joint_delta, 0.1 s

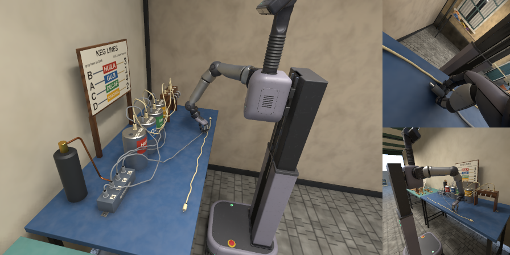R joints 95 40 21 79 -38 -64 -156, 336 -300 13, -6 -7 -100, -94 33 4, 14, tips 12 26 104, 20 53 105, 5 52 105, -8 34 53. Torso joints 811. Base. Camera 240 961 726, 13 -87 -48, -98 -17 5

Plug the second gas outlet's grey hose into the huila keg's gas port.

R500500500500499500499507t500497500i500503500m500503500r500500501 B500500500
